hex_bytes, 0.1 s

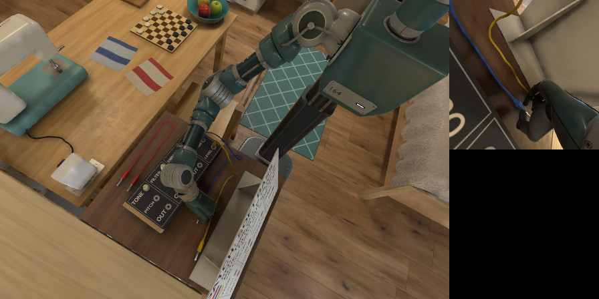R 19 790 68, -15 93 -35, 95 3 -31, 3, tips 18 34 107, 18 59 108, 6 44 64, -9 41 58, -22 41 52. Base. Camera 796, 13 92 37, 99 -13 0

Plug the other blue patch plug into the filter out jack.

80E7FA7F17FC778815E2B8017C87FF7F384A7FE8008028308037FE81B7FE802816800800800
